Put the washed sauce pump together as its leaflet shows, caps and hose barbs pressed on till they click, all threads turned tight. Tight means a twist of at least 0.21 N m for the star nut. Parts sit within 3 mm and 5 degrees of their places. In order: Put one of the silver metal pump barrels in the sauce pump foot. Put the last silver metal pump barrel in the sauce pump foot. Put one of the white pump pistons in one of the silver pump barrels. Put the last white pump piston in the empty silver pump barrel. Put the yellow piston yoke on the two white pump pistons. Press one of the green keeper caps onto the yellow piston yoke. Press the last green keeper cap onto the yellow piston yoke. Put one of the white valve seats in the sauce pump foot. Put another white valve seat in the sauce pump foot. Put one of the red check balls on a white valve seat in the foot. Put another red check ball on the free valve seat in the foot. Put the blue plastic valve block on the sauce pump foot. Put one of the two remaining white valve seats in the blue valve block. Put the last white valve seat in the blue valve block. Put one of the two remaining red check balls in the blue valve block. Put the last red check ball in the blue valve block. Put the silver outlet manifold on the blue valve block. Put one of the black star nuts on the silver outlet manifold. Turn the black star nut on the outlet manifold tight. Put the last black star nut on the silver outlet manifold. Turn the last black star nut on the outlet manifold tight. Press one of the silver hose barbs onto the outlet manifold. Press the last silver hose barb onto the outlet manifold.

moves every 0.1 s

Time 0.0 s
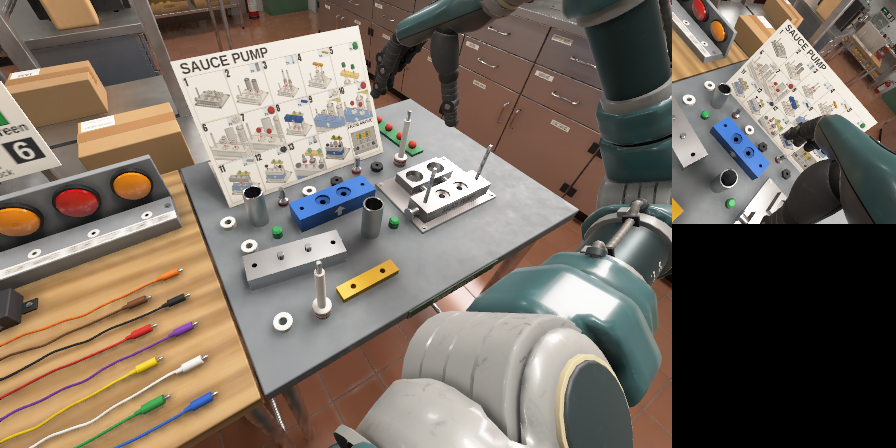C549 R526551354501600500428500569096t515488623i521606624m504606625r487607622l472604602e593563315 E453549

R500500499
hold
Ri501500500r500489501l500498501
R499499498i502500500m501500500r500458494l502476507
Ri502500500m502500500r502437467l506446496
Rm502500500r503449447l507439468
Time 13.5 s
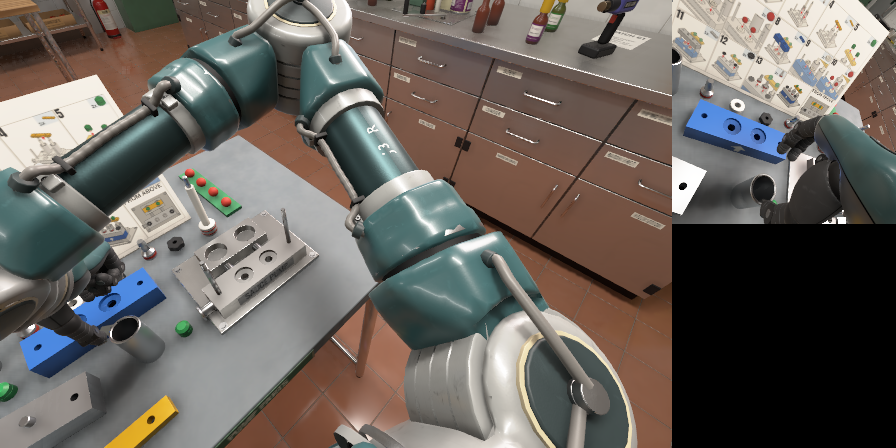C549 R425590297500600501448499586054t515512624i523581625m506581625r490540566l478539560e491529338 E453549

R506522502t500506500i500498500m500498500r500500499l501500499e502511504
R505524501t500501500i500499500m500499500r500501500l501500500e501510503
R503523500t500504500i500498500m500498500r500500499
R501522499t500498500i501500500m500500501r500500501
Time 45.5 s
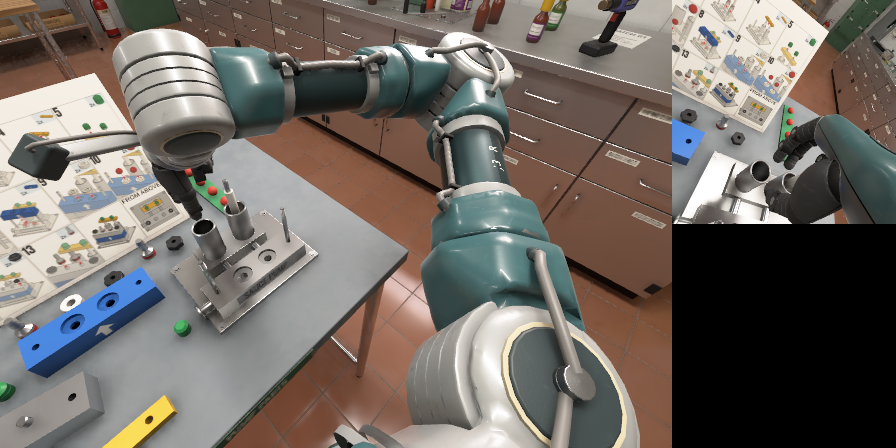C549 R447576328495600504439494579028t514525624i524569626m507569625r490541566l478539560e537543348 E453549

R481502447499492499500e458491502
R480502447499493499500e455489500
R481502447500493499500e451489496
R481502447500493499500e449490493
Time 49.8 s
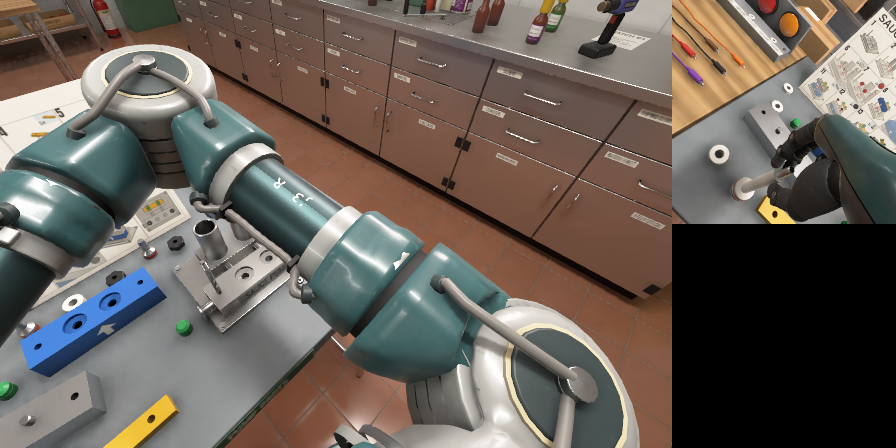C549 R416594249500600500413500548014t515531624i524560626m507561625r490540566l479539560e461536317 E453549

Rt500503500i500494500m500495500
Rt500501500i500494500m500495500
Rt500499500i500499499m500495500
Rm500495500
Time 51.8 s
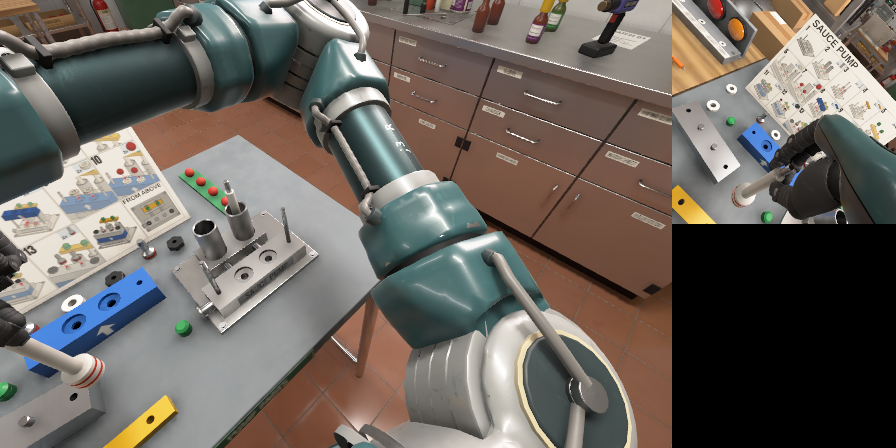C549 R425566281500600500412500548004t514534624i524556626m506550623r490541557l478541551e493529339 E453549

R516497552r500502499e552516523
R515497552e552516519
R515497552e551516515
R515497552e549516511
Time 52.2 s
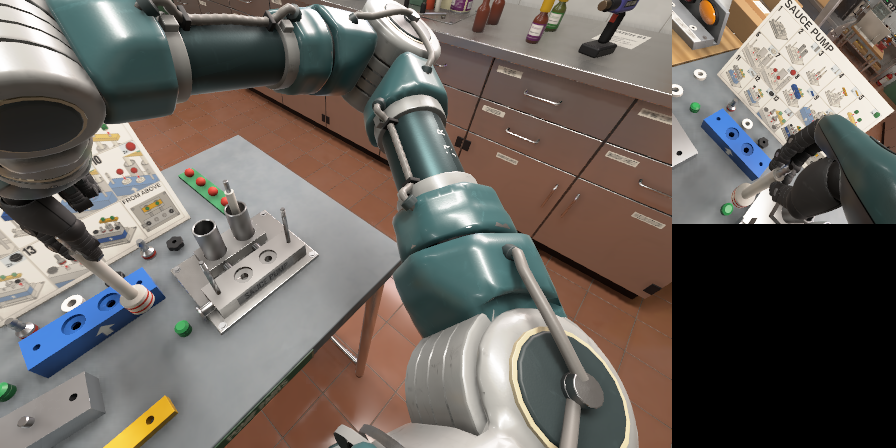C549 R432565306501600500412501548004t514534624i524556626m506550623r490543556l478541551e513535346 E453549

R516496552e547515507
R516496552501500501500e545515504
R515497550e540512501
R514498547
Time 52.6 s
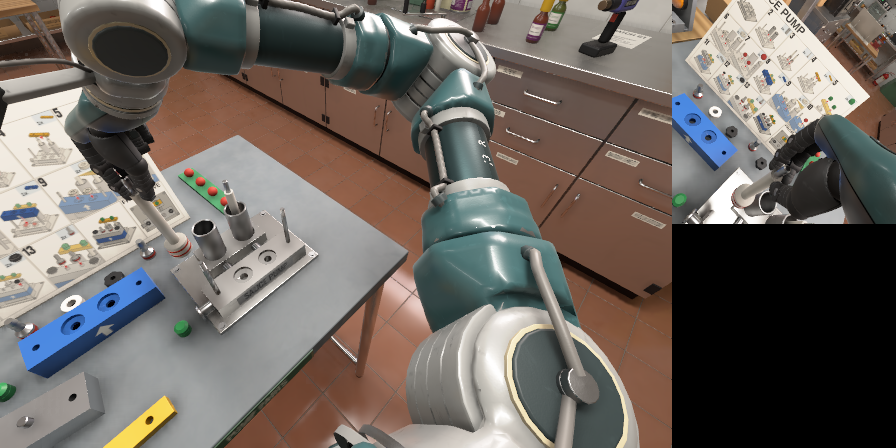C549 R438564327500600500412500548004t514534624i524556626m506549623r490543556l478541551e531540348 E453549

R512499540
R510500532
R507501522
R505503514t505510497i498489496
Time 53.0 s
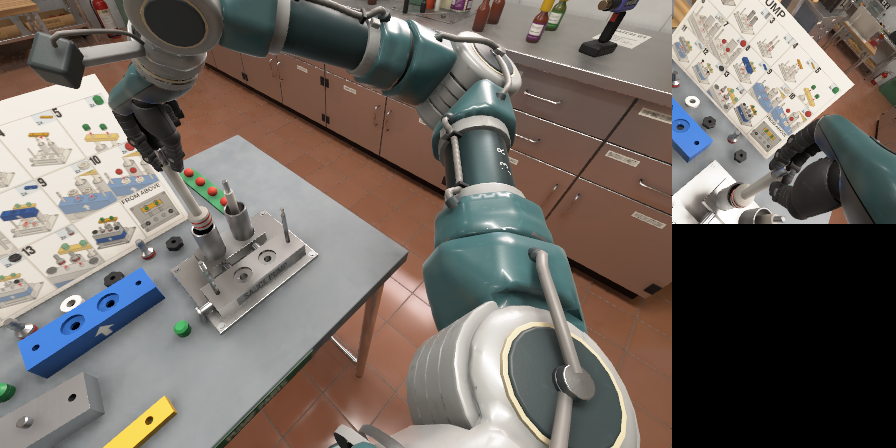C549 R442564339500600500412500548004t514534624i524556626m506549623r490543556l478541551e539543347 E453549

R502502506
hold
hold
hold
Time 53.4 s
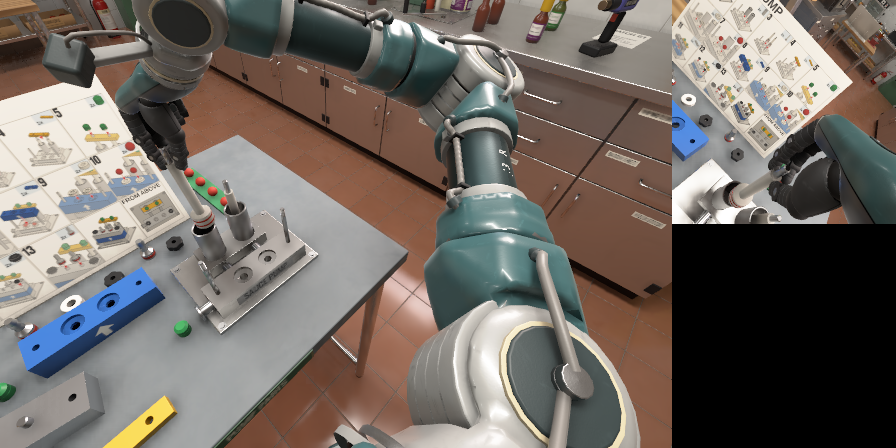C549 R442565341500600500412500548004t514534624i525556626m506549623r490543556l478541551e541544347 E453549

hold
hold
hold
R500499497
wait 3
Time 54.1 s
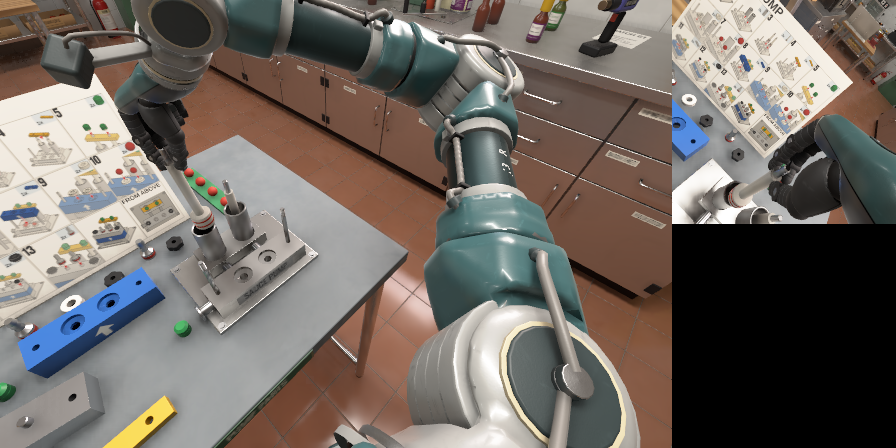C549 R442565340500600501412500548004t514534624i525556626m506549623r490543556l478541551e540544347 E453549

hold
R500500498500500501500
R500500498500500502500t506510497i496488496
R501500498500500502500
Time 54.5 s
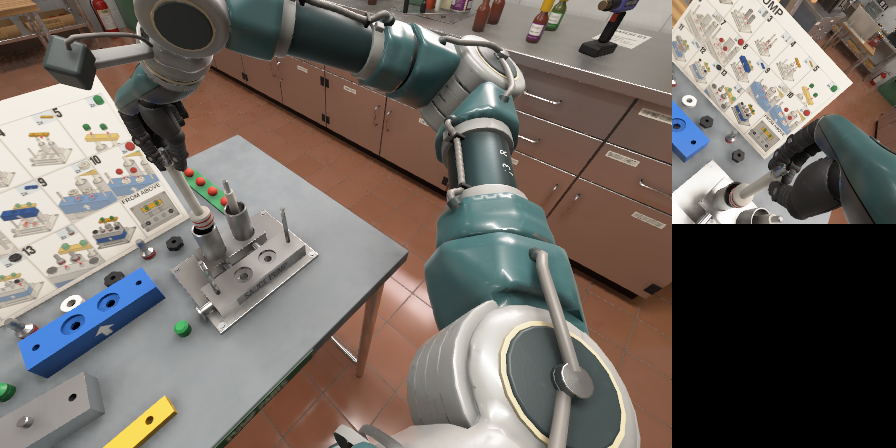C549 R442565340499600500412499548004t515534624i525556626m506549623r490543556l478541551e541544347 E453549

R501500498500500502500
R501501498500500502500
R500501498500500502500
R501500498500500502500
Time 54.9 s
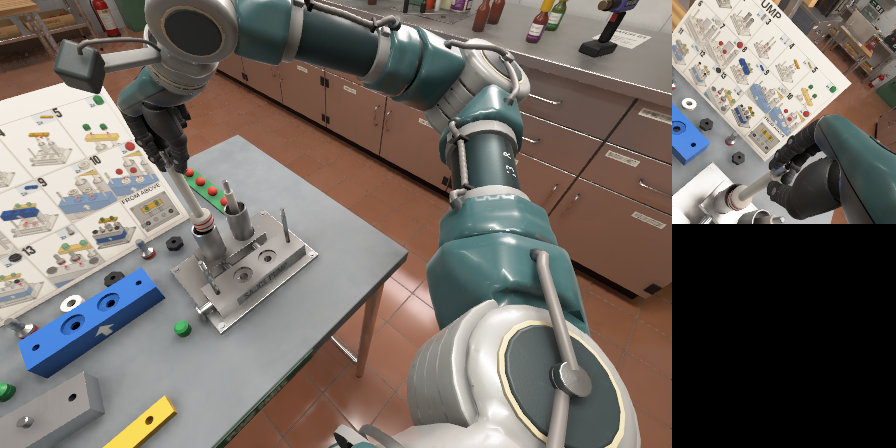C549 R443565340496600500412496548005t516533624i524556627m506549623r490543556l478541551e543545347 E453549

R501500498500500502500
R501501498500500502500t503511497i497489496
R500501498500500502500
R500500498500500502500
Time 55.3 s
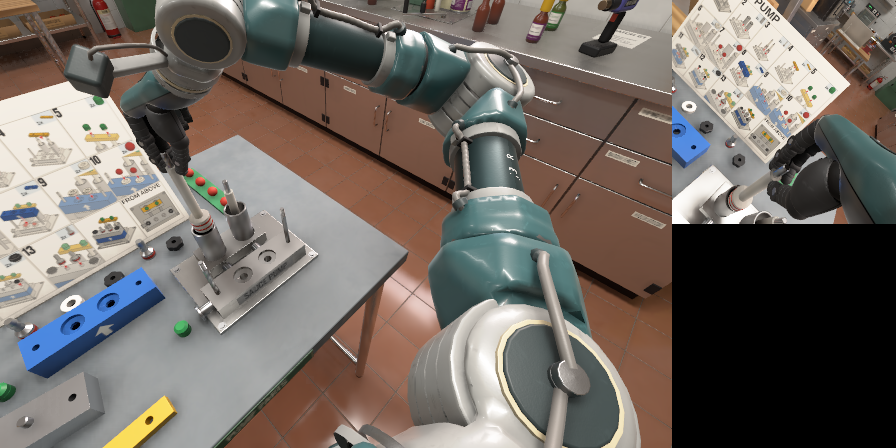C549 R443566340494600500412494548005t516533624i524556627m506549623r490543556l478541551e544546347 E453549

R501500498501500502500
R501502498
hold
R500502499
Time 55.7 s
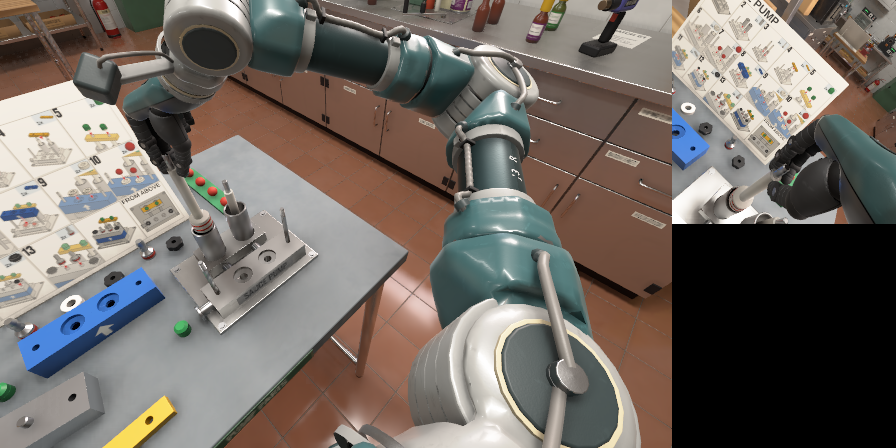C549 R443567340491600501412492548005t516533624i524556627m506549623r490543556l478541551e545547347 E453549

R500502499
R500503499
R500503498
R500503498t502510498
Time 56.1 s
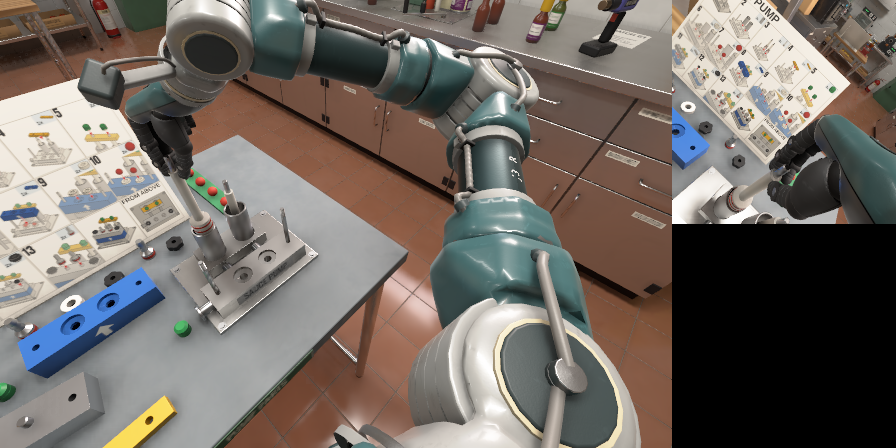C549 R443568340491600501412492548005t516533624i524556627m506549623r490543556l478541551e546547347 E453549

R500504498
R500504499
R500504499
R500503498
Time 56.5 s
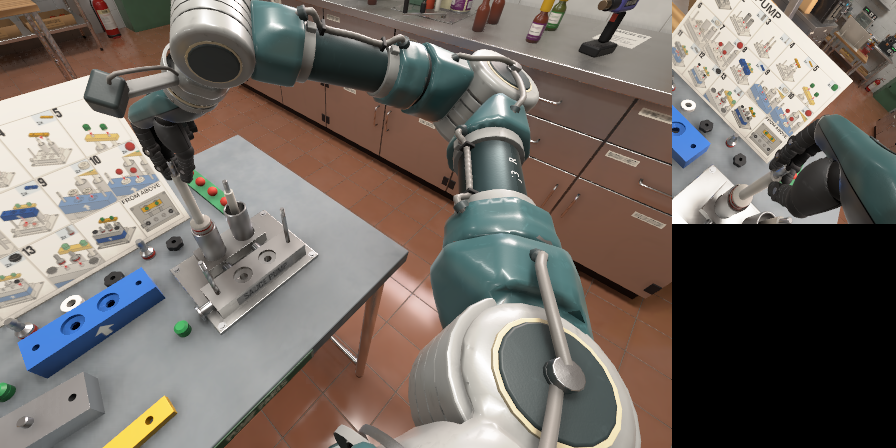C549 R443570340492600501412492548005t515533625i524556627m506549623r490543556l478541551e546548346 E453549

R500502498
R500501498
hold
hold
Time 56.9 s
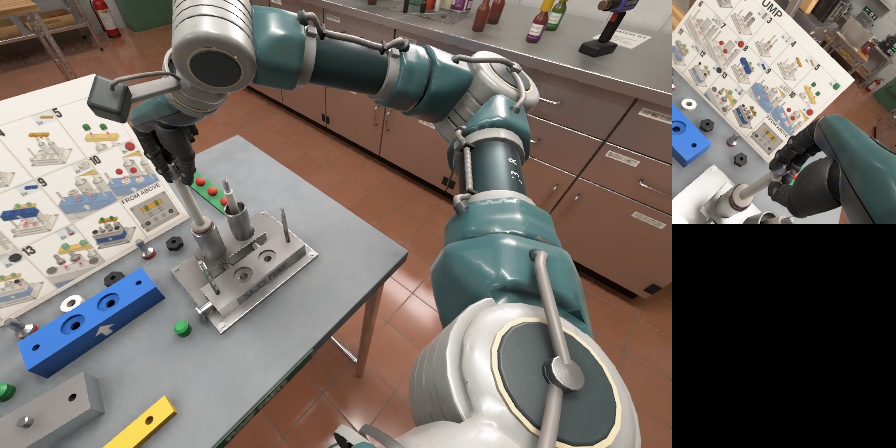C549 R443571340492600501412492548005t515533625i524556627m506549623r490543556l478541551e546548346 E453549

hold
R500506499
R500513499
R500520499
R500521498
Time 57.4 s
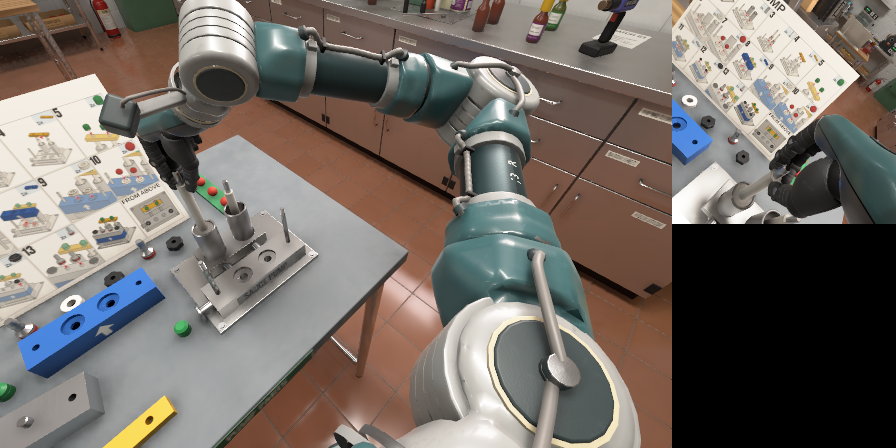C549 R443574340492600501412492547005t515533625i524556627m506549623r490543556l478541551e547550346 E453549

R500523498
R500523498e506504498
R500521499e506505499
R500516499e504503498
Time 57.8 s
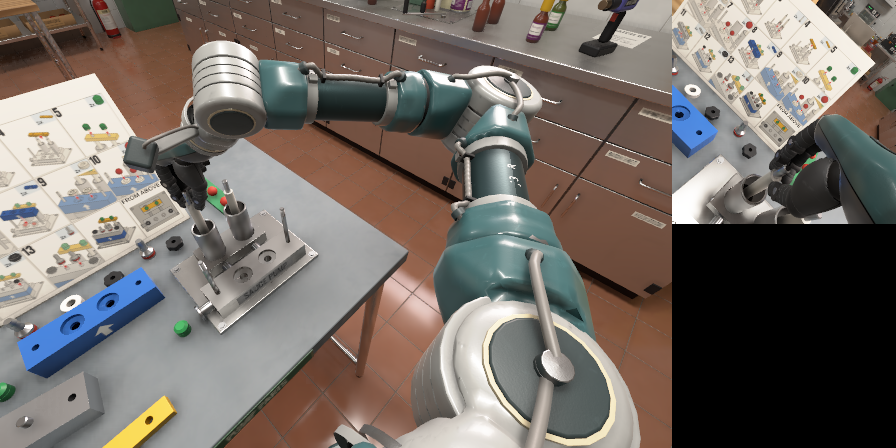C549 R443584340492600501412492547005t515533625i524556627m506549623r490543556l478541551e549552346 E453549

R500512499500501500500e503505500
R500508499t502508498i499491497e502504499
R500504498t501503499i500497499
Rt500499500i500501500m500501500
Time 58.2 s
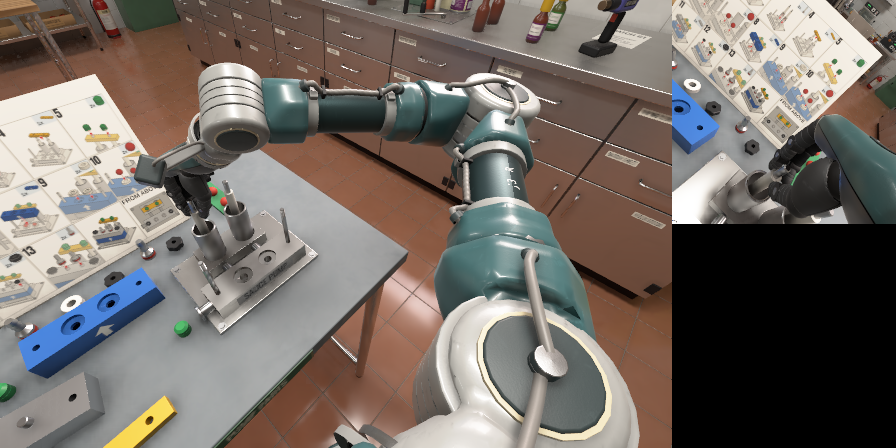C549 R443588340491600500413492548005t515533625i525556627m506549623r490543556l478541551e549554346 E453549

Rt500498500i499502500m500502500
Rt500498500i499502500m500503500
Rt500497500i499502500m500503500
Rt501495500i499506500m500508501r500499501l500499501
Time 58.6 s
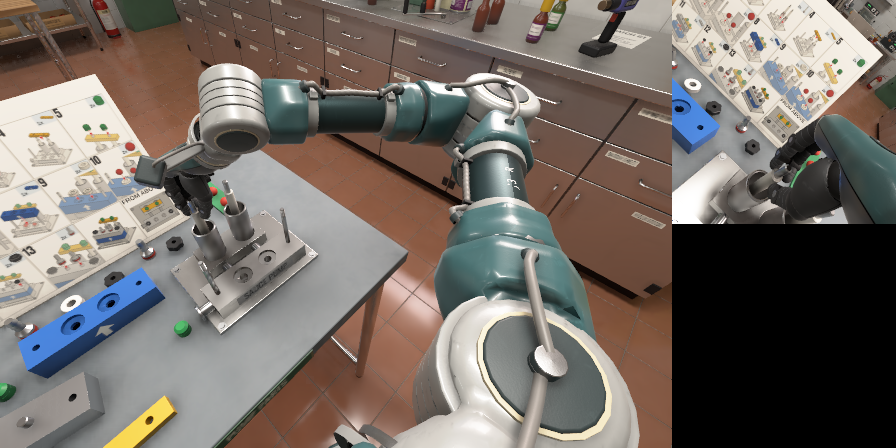C549 R443589340491600500413492548010t514530625i524559627m506552623r490543556l478541551e549554346 E453549

Rt501494500i500509499m500512502r500500503l501498503
Rt501497500i500507499m500511502r500499504l500498505
Rt500500499i500503499m500507501r500497504l500499503
Rt500501500r500497504l500500502
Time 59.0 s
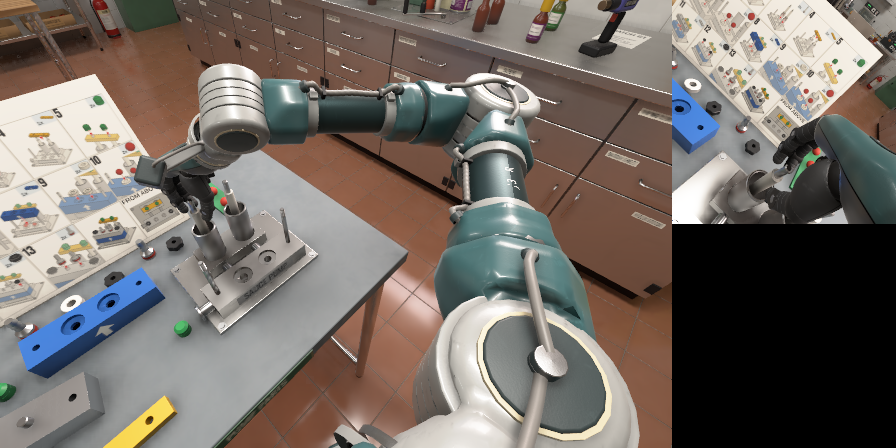C549 R443589340491600500413492548024t515526624i523567626m506564625r490541560l478539555e549554346 E453549

Rt500501500m500502500r500498504l501500502
Rr500500502
R499494498r500500502
R499489496r500500502l500500502
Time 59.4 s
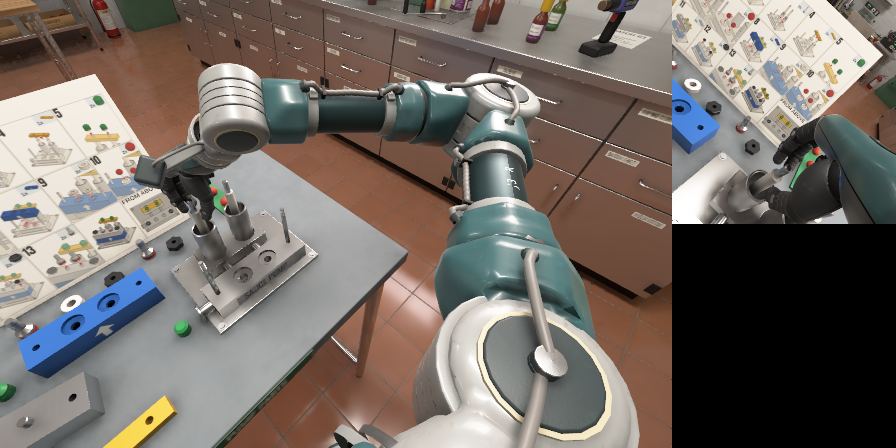C549 R443588340492600500413492548024t515527624i523567626m506566625r490539564l479539557e549554346 E453549

R499488496
R499491496r500501501l500500502
Rr500501501
hold
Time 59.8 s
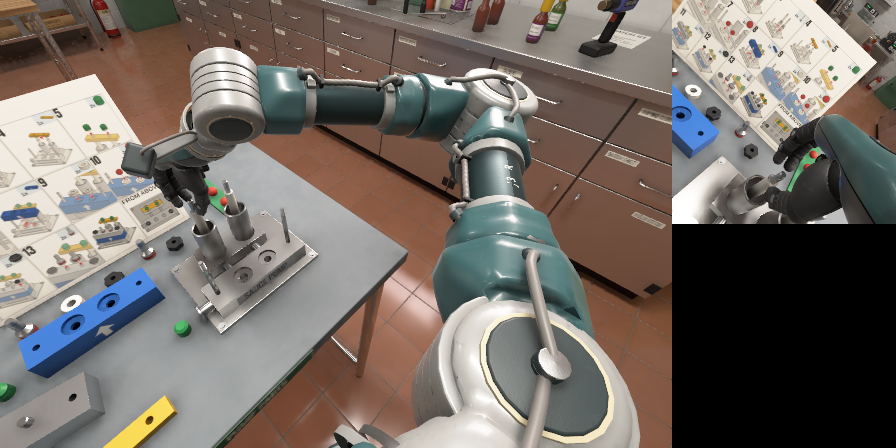C549 R442584339491600501413492548024t515527624i523567626m506566625r490540566l478539559e548553346 E453549

hold
Rt500499500i501502500m500499500
Rt499491501i499511502m500493496
Rt500477502i497525502m499481478
Rt500469500i494532499m500480462
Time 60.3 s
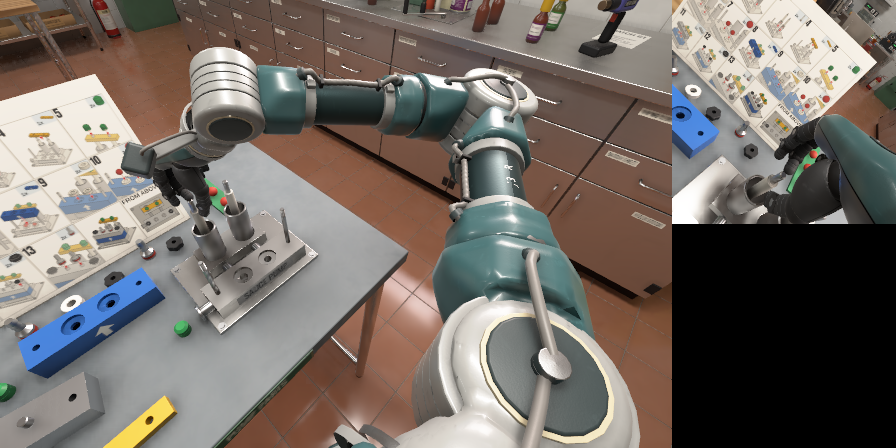C549 R442584339491600501413492548035t515518626i523579628m505557618r490540566l478539560e548553346 E453549

Rt500470497i493527496m501486461
Rm501497473
Rt500491498
Rm500500495
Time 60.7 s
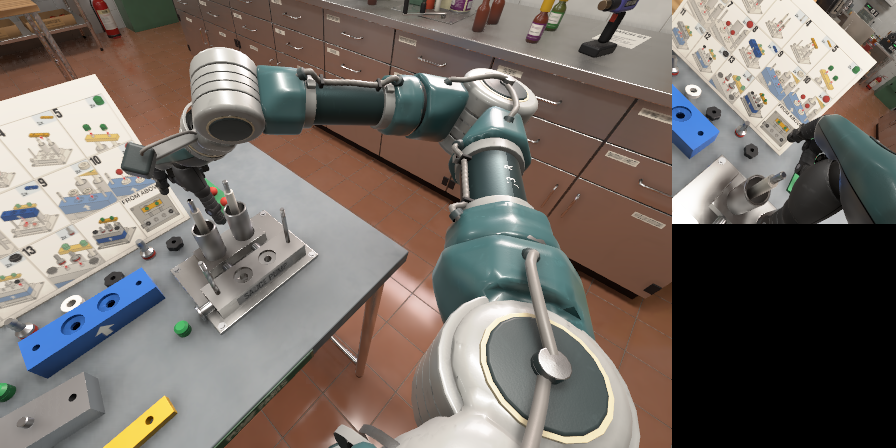C549 R442585339491600501413492548070t515489623i516605624m506544578r490540566l478539560e548553346 E453549

Rm500499498
R500495497t500510501i499495501
R499487493t500515502i499489502m500500499
R497486481500502499500t500515501i500489501
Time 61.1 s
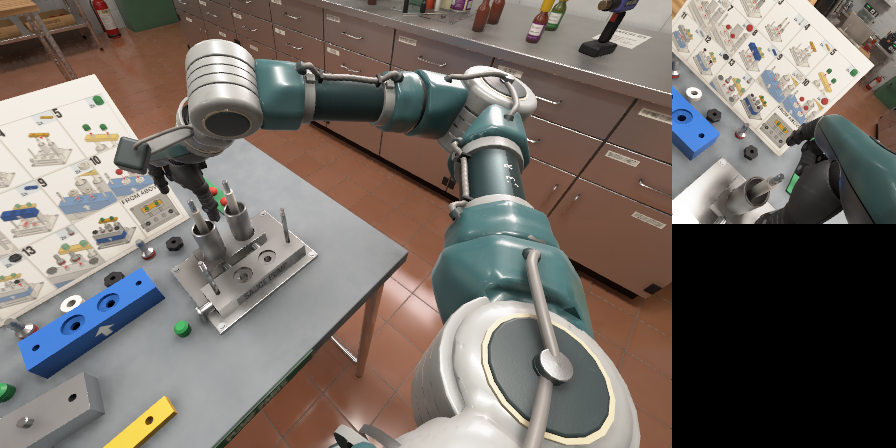C549 R442582337491600501413492548056t515499625i515597625m506544574r490540566l478539560e547552346 E453549

R495493465500504498500t500512500i500487500
R493505453500505498500t500510500i500489500
R492515448500505498500t500512500i500488500e464498505
R492522447499505498500t500506500i500488500e459500504
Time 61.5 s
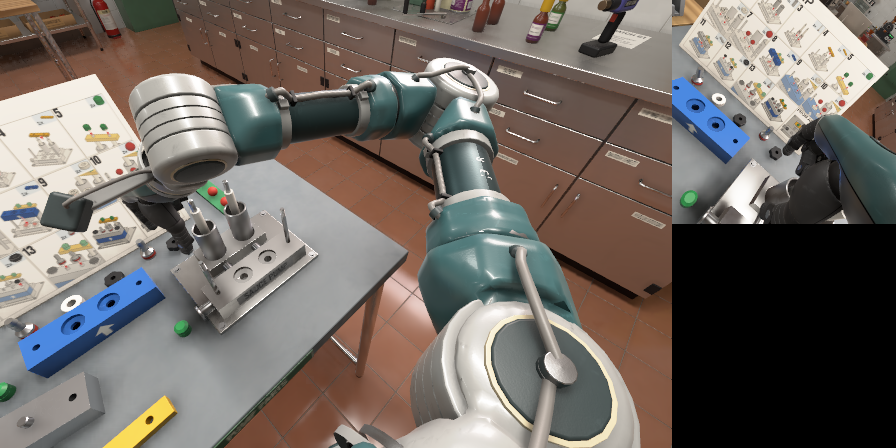C549 R440584319494600501416494554035t515513625i515582625m506544574r490540566l478539560e536550349 E453549

R492525447499505498500t500503500i500495500e453502502
R492526447500505498500t500502500i500495500
R492526447500505498500
R491525447500505498500t500503500
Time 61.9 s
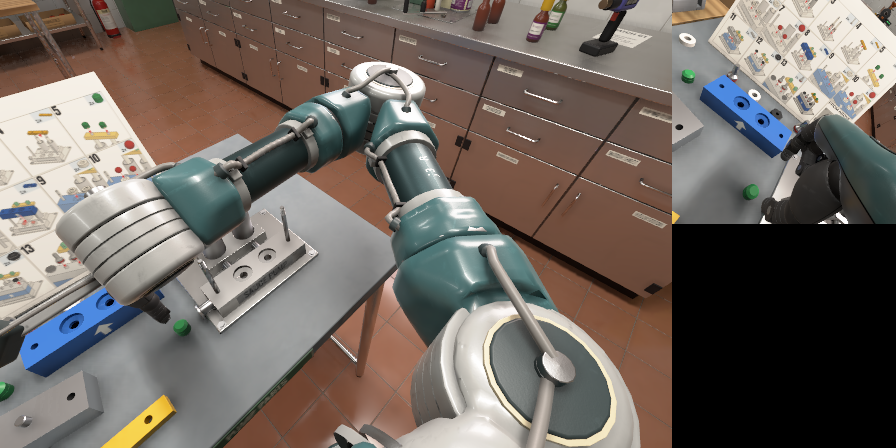C549 R437594299496600501420496560029t515516625i515576625m506544574r490540566l478539560e514551349 E453549

R492525447499505498500i500497500
R492524447499505498500t501507499i501492499m500500498r500500498l501500499e433504478
R493524448499505498500t500502500i500498500m501500500r500500499l501500500e437491473
R493521453500505498500i500502500m500500501r500500501e442478469
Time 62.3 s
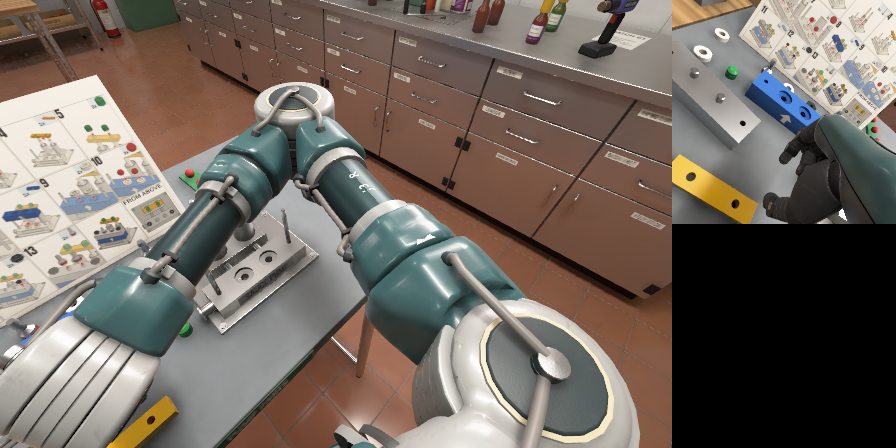C549 R434606278498600500424499565023t515520624i516572625m507544573r490540565l479539559e487554340 E453549

R495519461500504498500r500500501l500500501e453480469
R496515470500503499500t500499500e466491475
R497509479500502499500
R499505487
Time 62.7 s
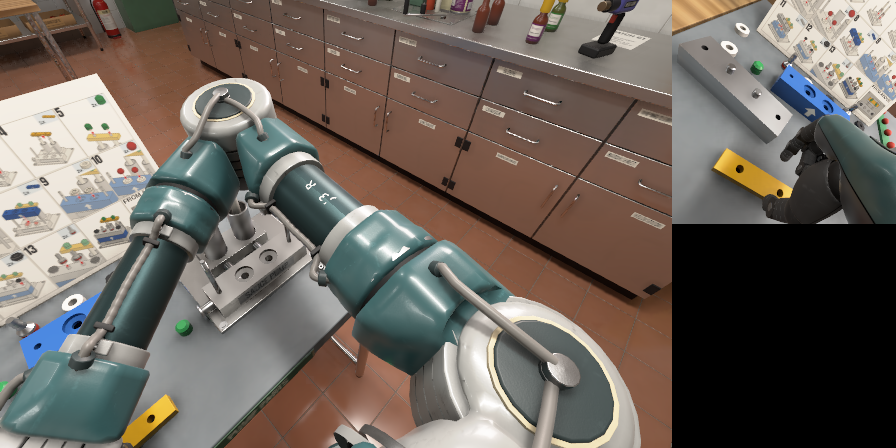C549 R432610269500600500427500568026t515519625i515575625m506544575r490540566l479539560e472549330 E453549

hold
hold
hold
R500500498
R500501498
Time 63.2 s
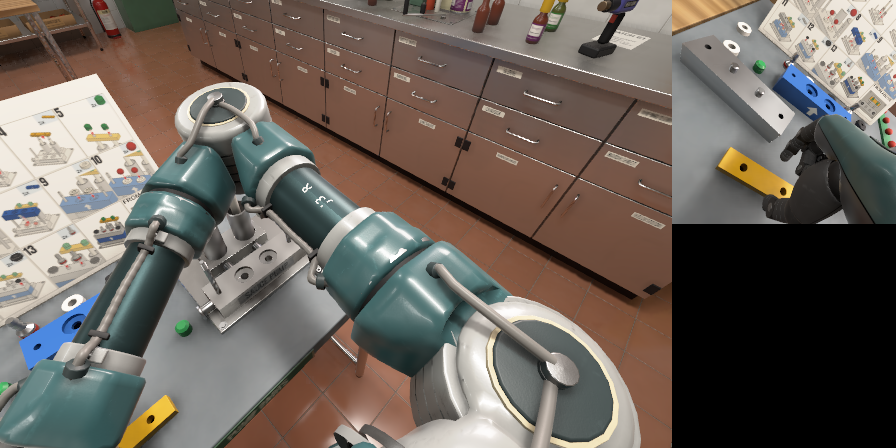C549 R432611267500600500427500568026t515519625i515575625m506544575r490540566l479539560e470549329 E453549

R499506498
R499512499t500501500
R499516499500499500500t500506499i500496499m500500499r500500499l500500499
R499516499t500501500i500499500m500500499r500500499l500500499
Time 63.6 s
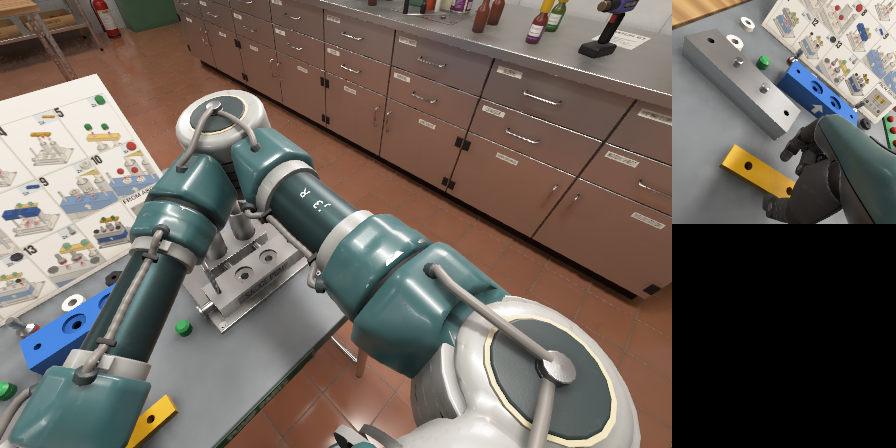C549 R432614267500600500427500568025t515519625i515575625m506544575r490540566l479539560e470552329 E453549

R500514499m500500499r499500500l501500500
R500511499m500500501r500500501l500500501
R500506499m500500501
hold
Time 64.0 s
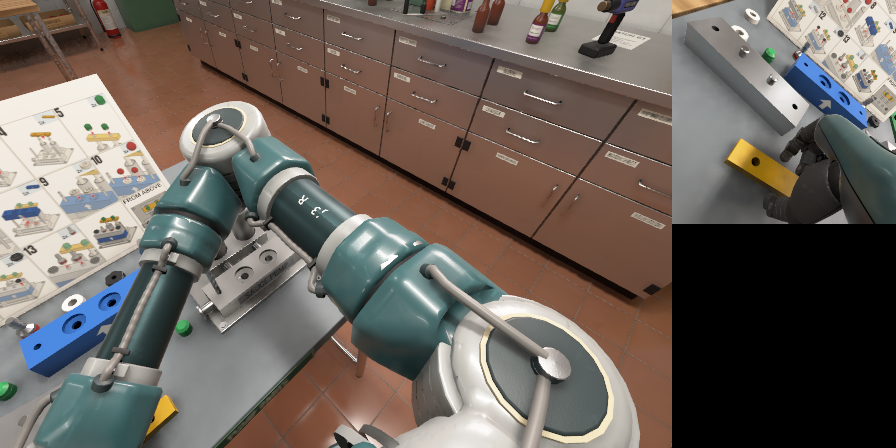C549 R432619267500600500426500568024t515520624i515574625m506544574r490540566l479539560e470555329 E453549

hold
Rt500503500i499498500
Rt500509500i499492500
Rt500512500i500488500
Rt500512500i501488500
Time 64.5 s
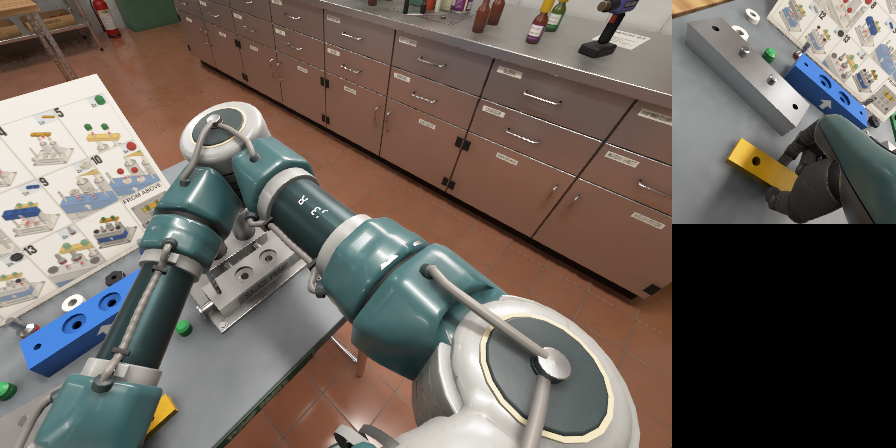C549 R432619267500600500426500568014t515527625i515568626m506544574r490540567l478539560e470555329 E453549

Rt501502499i501495499r500500499l501500499
Rt501514495i502485495m500500498r500500498l501500498
Rt503527489i505473489m500500497r500500497l501500497
Rt504535485i506469485m500500497r500500497
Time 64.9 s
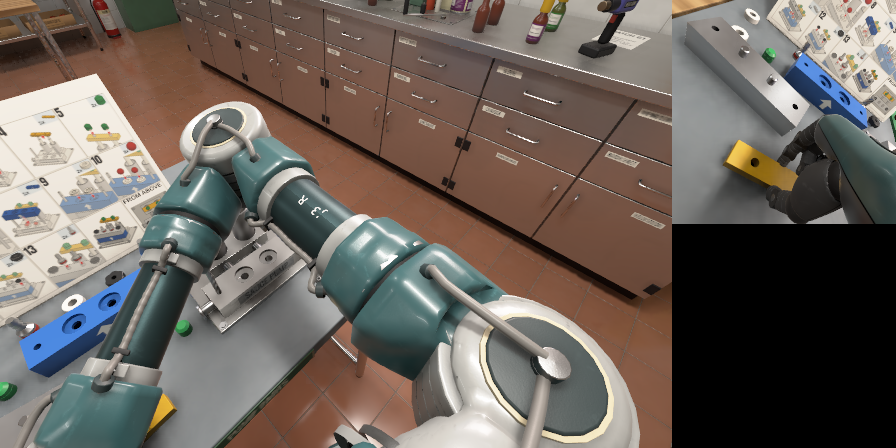C549 R432619267500600500426500568011t515529624i519565626m506544572r490540564l479539558e470555329 E453549

R500498498t504533486m500500497r500500497l501500497
R500491498t505534486i502467485m500500497r500500497
R500482499m500500497r500500497l500500498
R500469499m500500497r500500497l500500498e504480504
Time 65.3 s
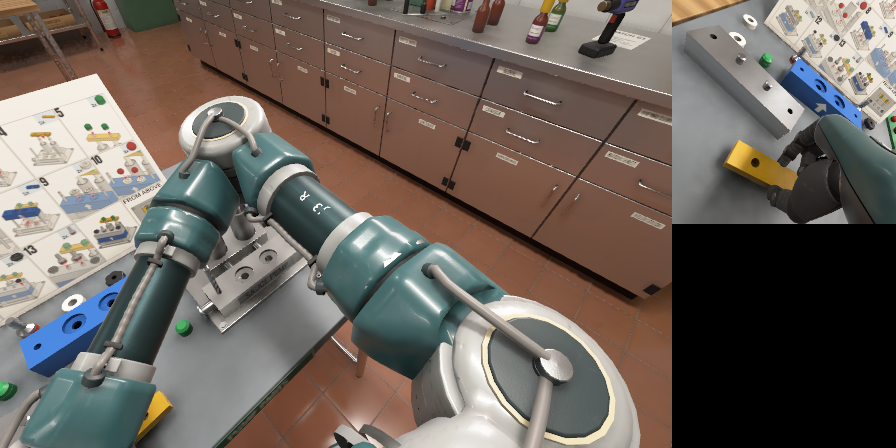C549 R432615267500600500427500568010t514529624i517565625m506544569r490540561l479539555e470553329 E453549

R501458500e506463503
R501450503t506534485m500500497r500501497l500501498e512450504
R502448508500500500500e521451508
R504451518m500500497l500501498e534453512
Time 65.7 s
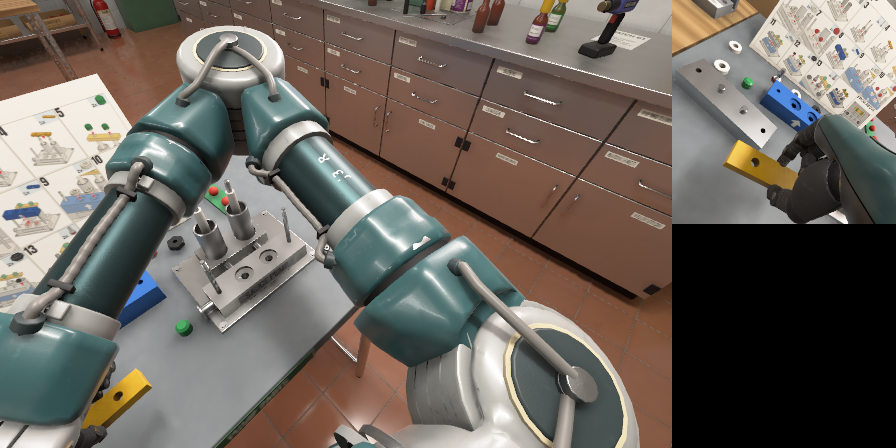C549 R432598269500600500427500568010t515529624i517566625m506544566r490541558l479540553e475536330 E453549

R506457528e544463518
R508466538m500501498r499501499l500501499e552479524
R509475544e556496527
R509483550e559505526
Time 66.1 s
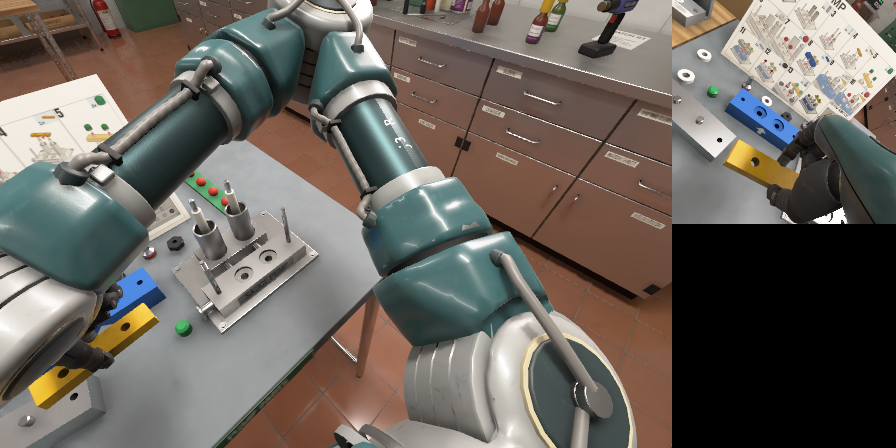C549 R435582286500600500427500568011t515530624i517566626m506545563r490541557l478541551e494526339 E453549

R509488551r500501499e558510522
R510491551501501501500e557512518
R510492551e554517514
R510492552e552519510
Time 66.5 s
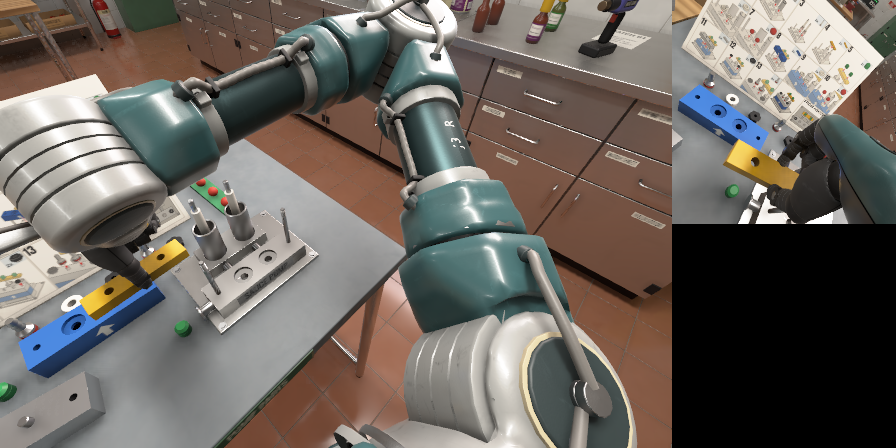C549 R439579305500600500427500569011t515530624i517566626m506545563r490542556l478541551e517531346 E453549

R510492552
R510492552
R510492551t506533486r500501499
R509492549500501500500
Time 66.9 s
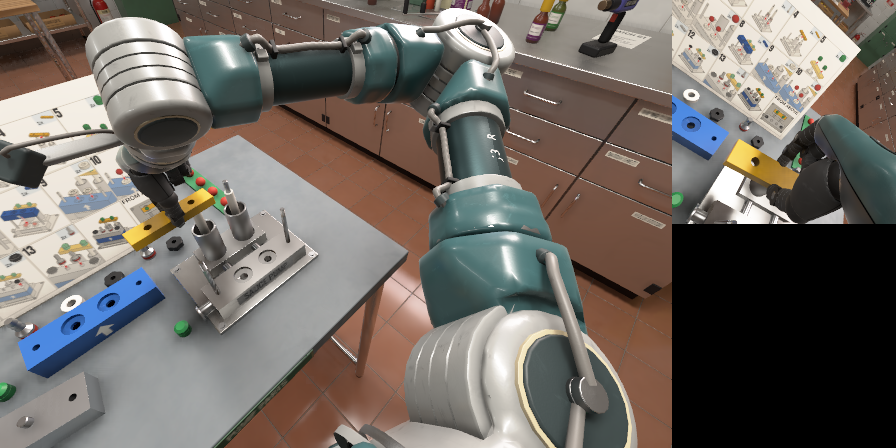C549 R443576326500600500427500569011t515529624i517566626m506545563r490542556l478541551e535537347 E453549

R509493545
R508495539
R507497532
R504500522
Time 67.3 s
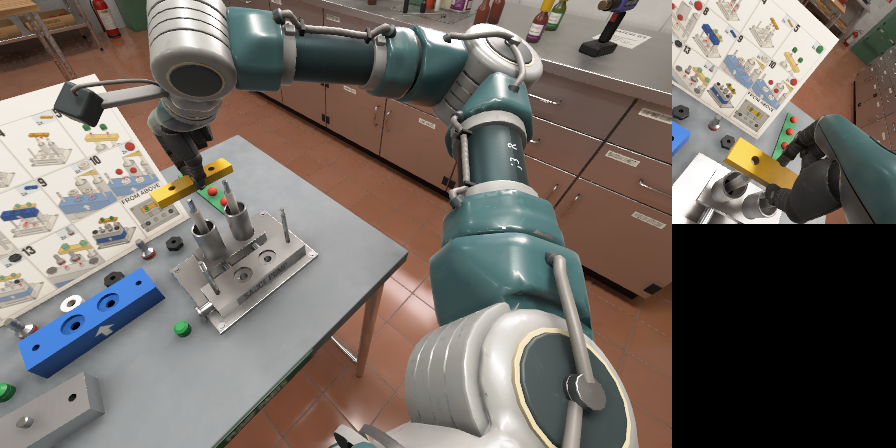C549 R446574344500600499428501569011t517529624i517566625m506545563r490543556l478541551e543541346 E453549

R502502513e508500498
R501502505e505500499
Re503499499
hold
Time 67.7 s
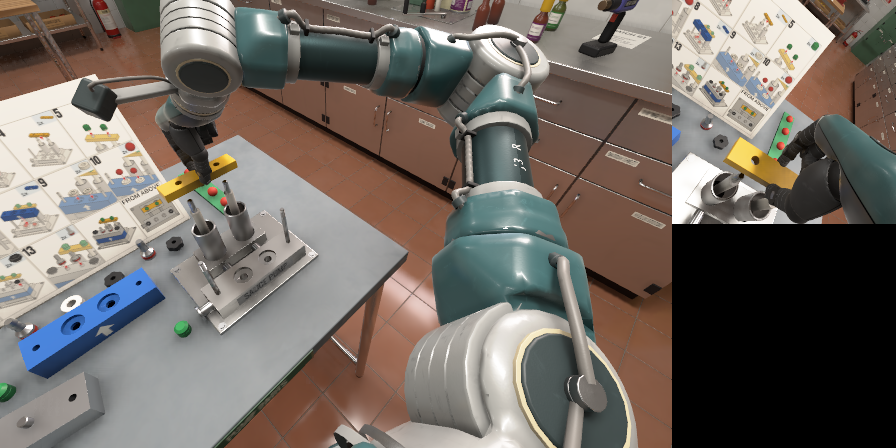C549 R447575347500600500428501569011t517529624i517566625m506545563r490543556l478541551e545541346 E453549

hold
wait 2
R502501497501501500500
R503502496
R503503496501501500500
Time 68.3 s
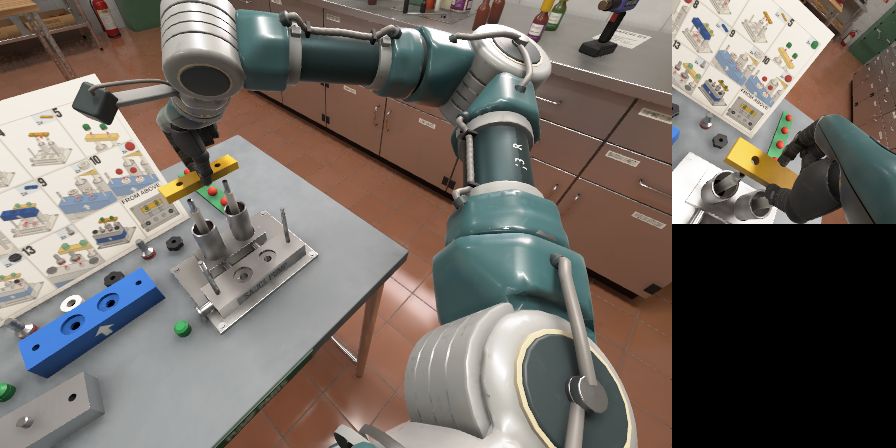C549 R447575347500600500428500570011t517529624i517566625m506545563r490543556l478541551e546541346 E453549

R503502496501501500500
R503503496
R503502495501501500500
R503502495
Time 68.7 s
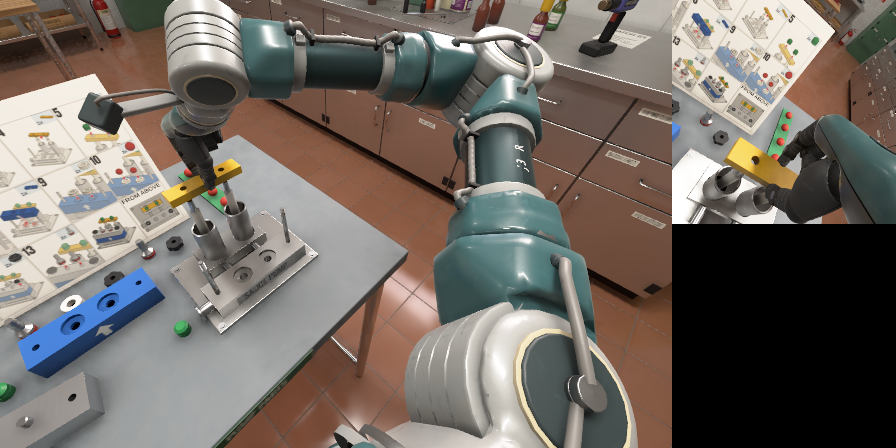C549 R448577345500600501429499571011t517529624i517566625m506545563r490543556l478541551e547541346 E453549

R502502496
R501503498
R500503499
R500502498
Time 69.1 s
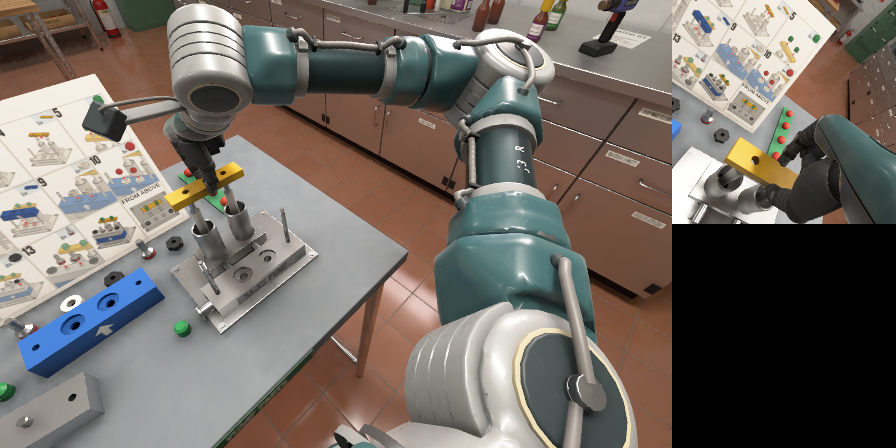C549 R449578345500600502429499571011t517529624i517566625m506545563r490543556l478541551e547542346 E453549

R500502498
R500502498
R500503499
R500505499
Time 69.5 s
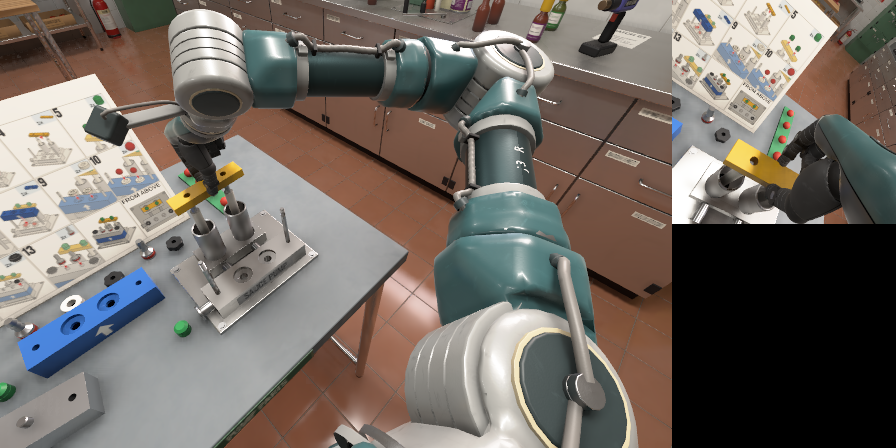C549 R449579345500600502429499571011t517529624i517566625m506545563r490543556l478541551e547542346 E453549

R500506499
R501506499
R500499499
hold
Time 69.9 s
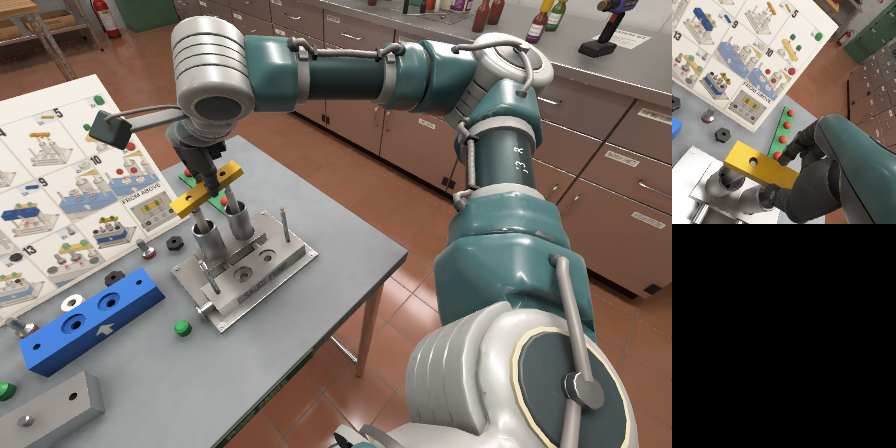C549 R449580345500600502429498571011t517529624i517566625m506545563r490543556l478541551e547543346 E453549

hold
hold
hold
hold
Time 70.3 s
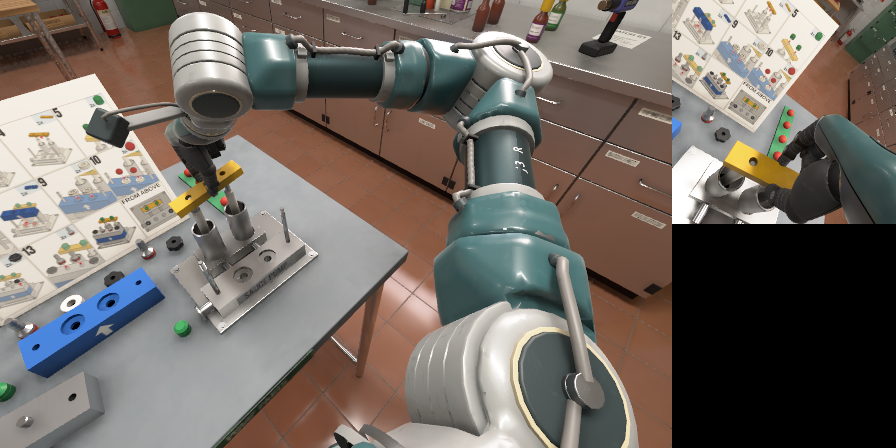C549 R449579345500600502429499571011t517529624i517566625m506545563r490543556l478541551e547542346 E453549

R501500498
R501500498500501500500
hold
R500500498500502500500
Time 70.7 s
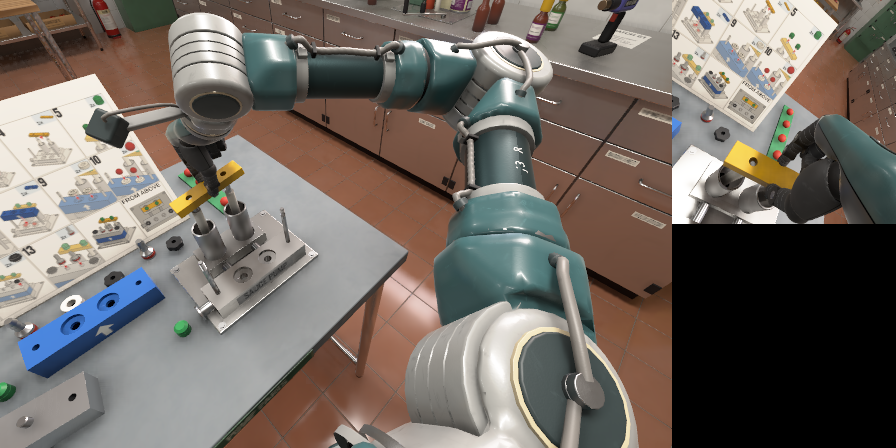C549 R449579345500600502430499572011t517529624i517566625m506545563r490543556l478541551e547542346 E453549

hold
hold
R500500499500501500500
hold
